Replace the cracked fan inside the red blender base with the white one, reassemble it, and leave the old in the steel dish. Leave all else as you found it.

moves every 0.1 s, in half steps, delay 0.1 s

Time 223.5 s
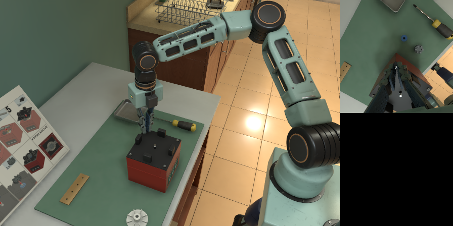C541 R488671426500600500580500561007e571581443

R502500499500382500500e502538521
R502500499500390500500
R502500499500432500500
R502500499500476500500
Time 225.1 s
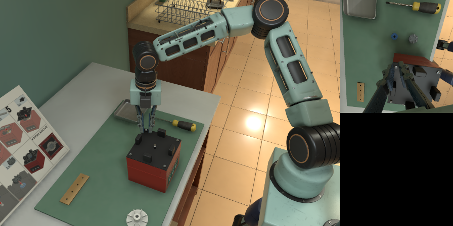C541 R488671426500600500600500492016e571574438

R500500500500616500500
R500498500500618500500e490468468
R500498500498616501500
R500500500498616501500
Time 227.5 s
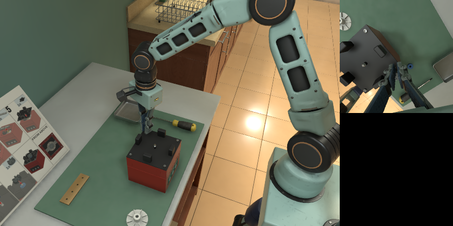C541 R488671426500600500429500570008e559552407

R500500500500382500500e514514535
R500500500500382500500
R500500500500384500500
R500500500500382500500e515518539
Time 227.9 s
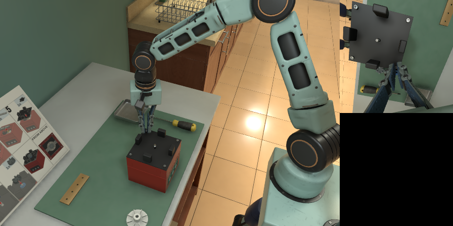C541 R488671426500600500403500477008e562555414

R500500500500384500500
R500500500500384500500
R500500500500384500500e515526539
R500500500500382500500
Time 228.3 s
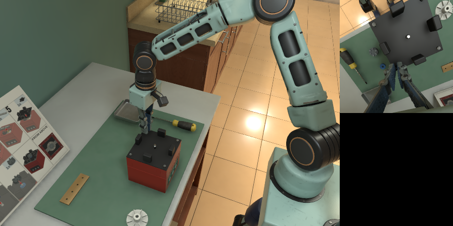C541 R488671426500600500457500410008e565559422

R500500500498382501500
R500500500498384501500e513532538
R500500500500384500500
R500500500500382500500e510536537
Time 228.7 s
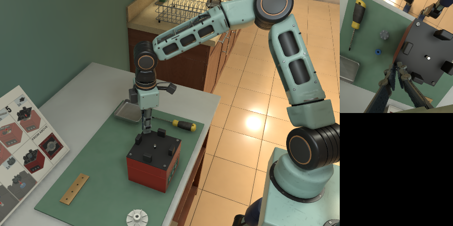C541 R488671426500600500543500410008e568566430

R500500500500384500500
R500500500500382500500e509538533
R499500498500384500500
R500500500498382501500
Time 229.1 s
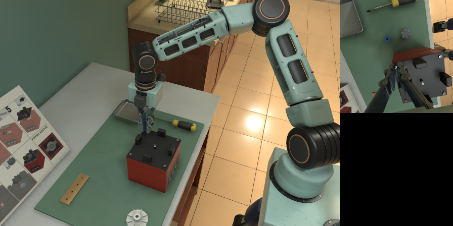C541 R488671426500600500597500476008e570573438

R500500500498384501500e507538529
R502500499500384500500
R502500499500382500500e505540524
R502500499500382500500
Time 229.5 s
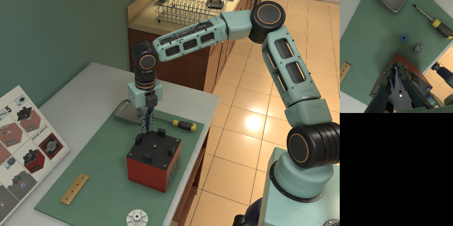C541 R488671426500600500586500551008e571581443

R502500499500382500500e504538520
R502500499500390500500
R502500499498432501500
R502500499500476500500
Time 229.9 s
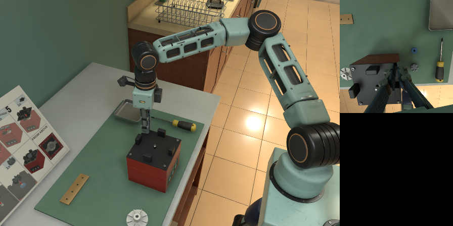C541 R488671426500600500506500600008e572589447

R502500499500496500500
hold
R502500499500508500510
R502500499499550498508e498490494
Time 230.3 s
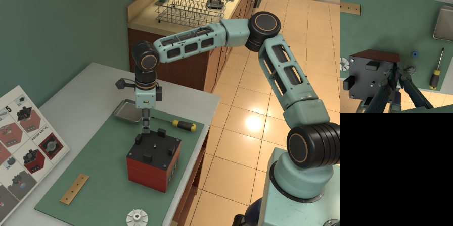C541 R488671426500600500495500600007e572590448

R500500500499594498500
R498500501500614500500e498468484
R500500500500616500500
R499500498500618500500
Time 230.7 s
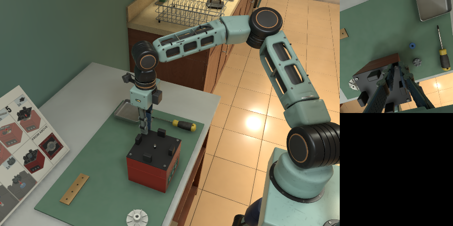C541 R488671426500600500551500586016e572585445

R499500498500618500500e496464478
R500498500500616500500
R501500502500616500500
R500500500500616500500e494466472
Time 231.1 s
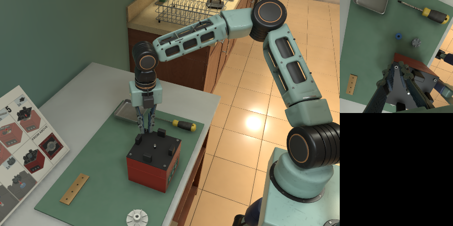C541 R488671426500600500599500514016e571577440

R499500498500618500500
R500500500500618500500e493468471
R500498500500618500500
R500498500500616500500
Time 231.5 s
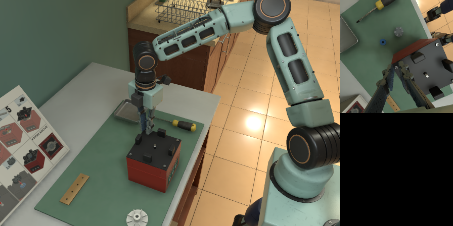C541 R488671426500600500573500432016e569569434

R500498500500616500500e489470466
R500500500500616500500
R500500500500616500500
R500500500500616500500e489478466
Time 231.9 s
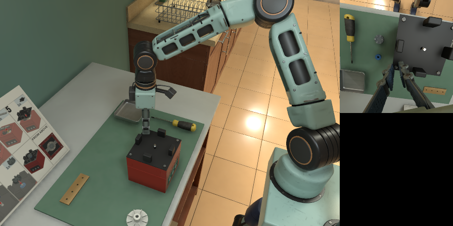C541 R488671426500600500493500400016e567562426

R500500500500616500500
R501500502498616501500
R500498500500616500500e488482468
R500500500500616500500
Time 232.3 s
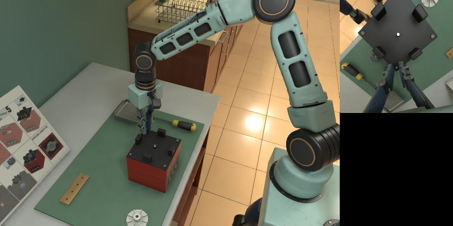C541 R488671426500600500418500443016e564557418

R500502500500616500500
R500500500500618500500
R500498500500618500500e488490470
R500500500500616500500
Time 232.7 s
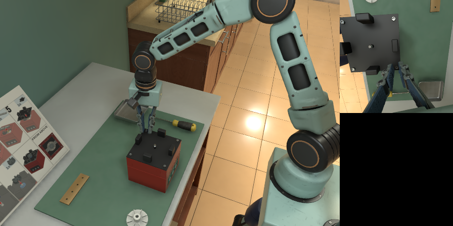C541 R488671426500600500404500527016e560554410

R500500500500618500500
R499500498500616500500
R500500500500600500484e490494480
R501500502500518500500
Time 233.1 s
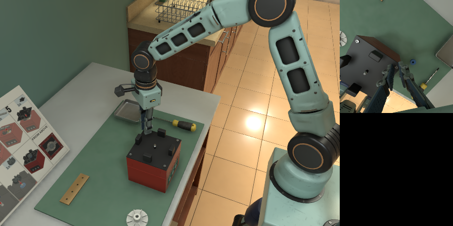C541 R488671426500600500461500592016e557552403

R500500500500430500500
R500500500500390500500
R500500500500384500500e514510531
R500500500500382500500
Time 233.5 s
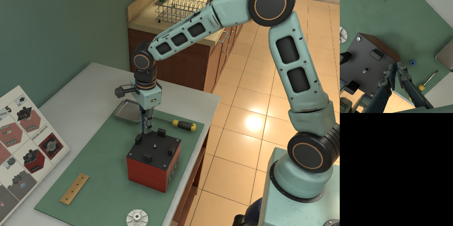C541 R488671426500600500437500578008e558552406

R500500500500382500500e516512535
R500500500500384500500
R500500500500382500500
R500500500500382500500e516516537
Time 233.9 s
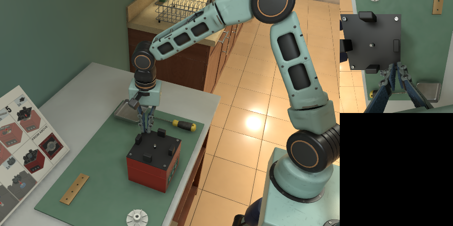C541 R488671426500600500400500499008e561555413

R500500500500382500500
R500500500498382501500
R500500500500384500500e515522539
R500500500500384500500
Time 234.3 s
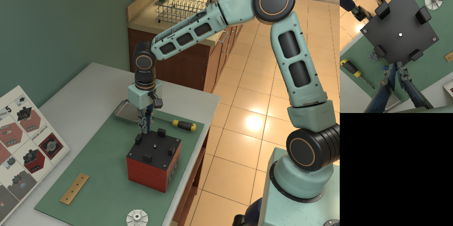C541 R488671426500600500438500421008e564558420

R500500500498384501500
R500500500498384501500e515530539
R500500500500384500500
R500500500500384500500e512532536
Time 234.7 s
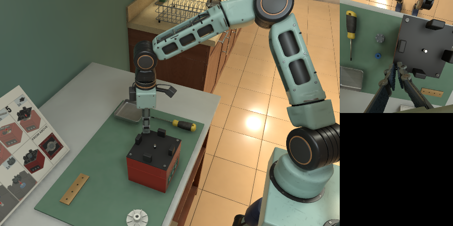C541 R488671426500600500522500402008e568564429

R500500500500384500500
R500500500500382500500e511536534
R500500500500384500500
R500502500500384500500
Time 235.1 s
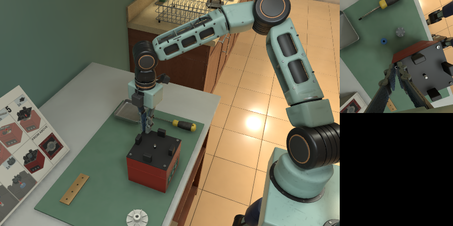C541 R488671426500600500590500456008e570571436

R499502498500384500500e507538529
R501500497500382500500
R500500500500382500500e506538526
R500500500500382500500
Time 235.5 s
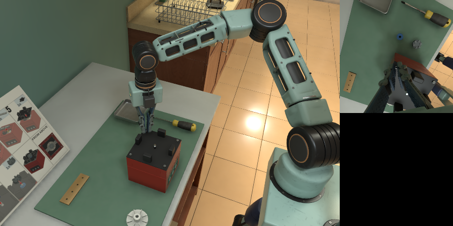C541 R488671426500600500591500541008e571579442

R500500500500384500500e502538521
R500500500500384500500
R500502500500392500500
R500500500500432500500
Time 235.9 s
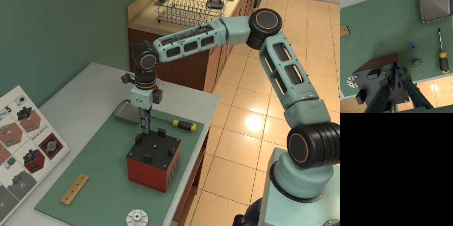C541 R488671426500600500525500597008e572588447

hold
R500498500
R500496500500500500500e501504502
hold
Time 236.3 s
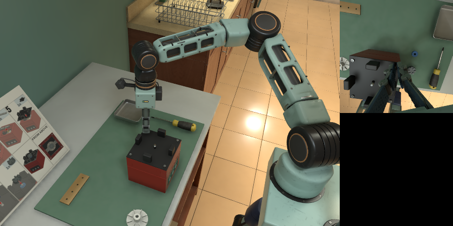C541 R488670426500600500495500600008e572589448

hold
hold
R497474497500512500500
R487450490500526500500
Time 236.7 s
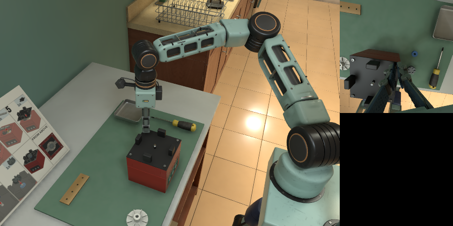C541 R488670426500600500495500600008e572590448

R461454466500546500500
R430476441500564500500e426480458
R409506426500576500500e403496450
R403528422500582500500e395508444
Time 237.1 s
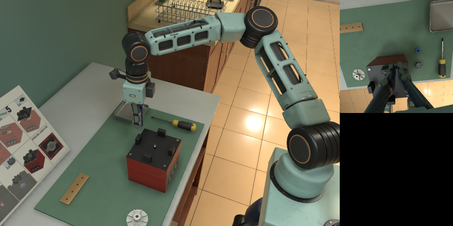C541 R480662419500600500528500596008e564584442

R403544422501584502500e397518439
R406554423501584502500e402528435
R406562425501584502500e407538431
R407566427501584502500e411544425
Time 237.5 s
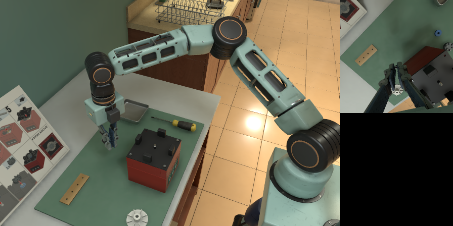C541 R459670403501600500579499561008e540588428

R410570428501584502500e419552420
R414572428501584504500e424560414
R418576433501580504500
R424576442501574502500
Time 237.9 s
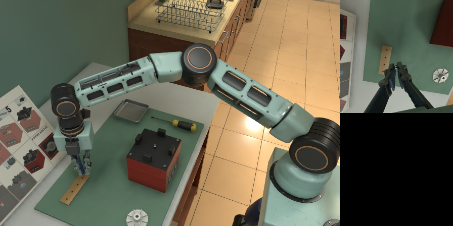C541 R439685387501600500600499502008e521600410

R445562457501548502500
R469544476501522504500
R486524491
R493514498
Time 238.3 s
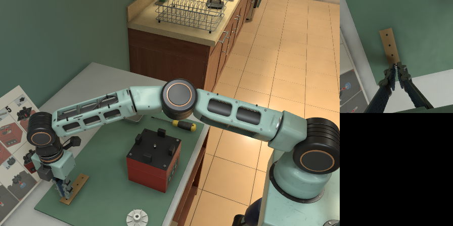C541 R427698377501600500594499465008e511613392

R497508499
hold
hold
hold
R500504504
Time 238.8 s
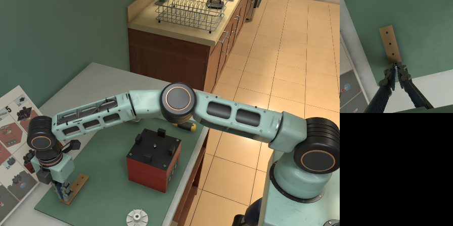C541 R426699376500600500593500464008e511615391

R500508506
R501508504
R501506502
R500506500
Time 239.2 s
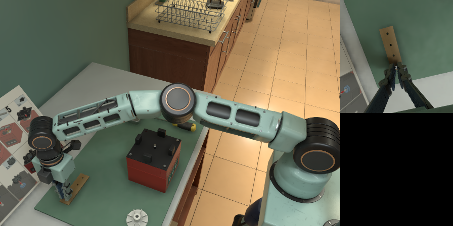C541 R426701377500600500593500464008e511615392

R499508498
R499506498
R500506500
R500506500
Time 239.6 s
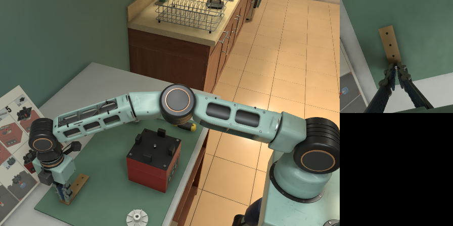C541 R426702377500600500593500465008e511616392

R500508500
hold
R500500500
hold
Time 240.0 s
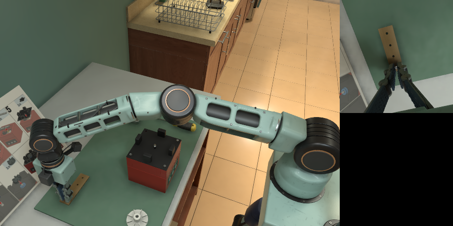C541 R426703377500600500593500464008e511616391

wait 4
R500500500500500500510
R500500500500500500508
hold
hold
hold
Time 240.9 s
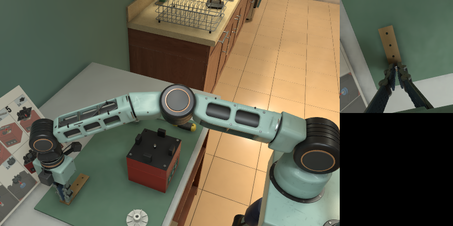C541 R426703377500600500593500464008e511616392

hold
hold
hold
R506472504
R518442508
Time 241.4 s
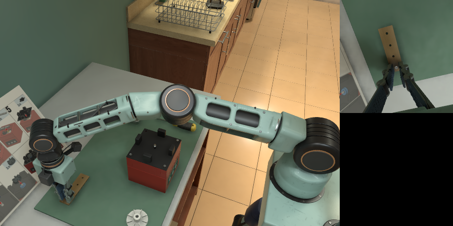C541 R426703377500600500593500464016e511616392

R549416522
R575414533499502498500
R578426534497512499500e559416576
R567446528499528498500e553436554
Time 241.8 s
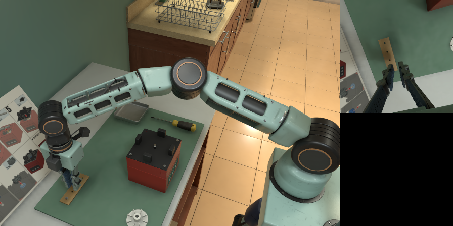C541 R435687381499600501593501464016e518599404

R548464520499564498500e539448528
R536474516499596496500e529454508
R531478514499608496500e526456501
R531478514499612498500e527454498
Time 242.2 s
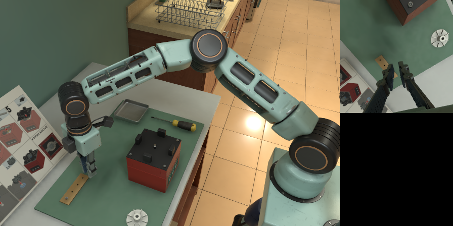C541 R447678386499600500568501427016e528586411

R531480514499612498500
R534480515499614498500
R534480515500614500500
R533480513500610500500e529456487
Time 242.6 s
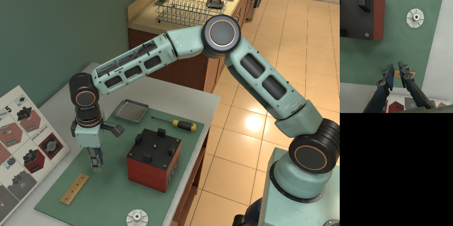C541 R454673389500600500489500401016e534575410

R533482513499612498500
R534484515499612498500
R534484515500612500500
R536484514500612500500e530462478
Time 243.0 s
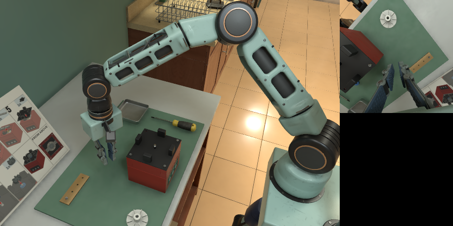C541 R461670392500600500425500434016e541565405

R536486514499612498500
R534488517499612498500
R536490514500612500500
R536494514500610500500e527470475
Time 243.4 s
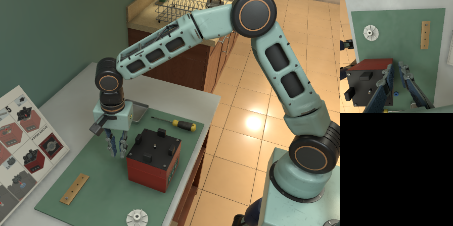C541 R469666395500600500403500524016e547557399

R534502515499606498500e520478479
R527510515499598498500e512486480
R516512507500572500500
R507510502500542500500
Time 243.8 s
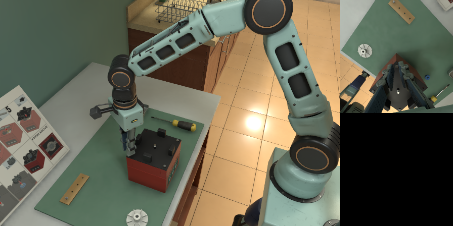C541 R477666398500600500450500587016e552552394

R503508501500520500500
hold
R500500500
hold
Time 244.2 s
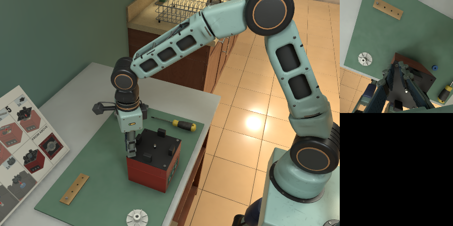C541 R477668399500600500468500595016e552551393

R500500500
R501504502
R501510502
R500512500
R500512500
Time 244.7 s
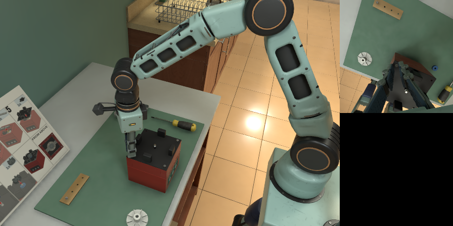C541 R478669399500600500468500595016e551551393

R500508500
R500506500
R499508498
R500508500
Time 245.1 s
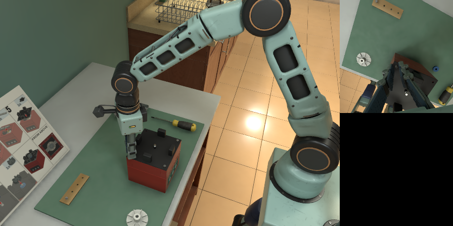C541 R478671399500600500468500595016e551552393

R500500500
hold
hold
hold
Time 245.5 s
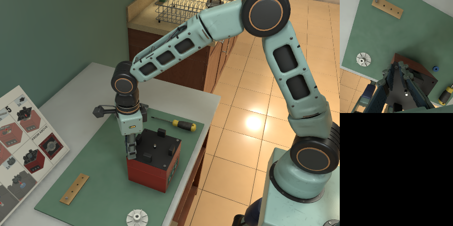C541 R477671399500600500468500595016e550552393

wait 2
R499500498500500500484
hold
R500502500
hold
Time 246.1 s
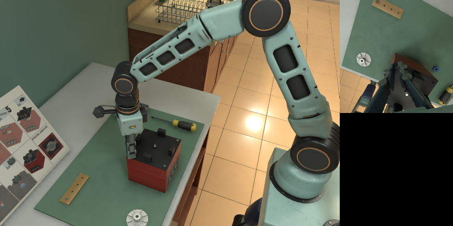C541 R477671399500600500468500595008e550552393

hold
hold
R500502500500482500500
R500502500500436500500
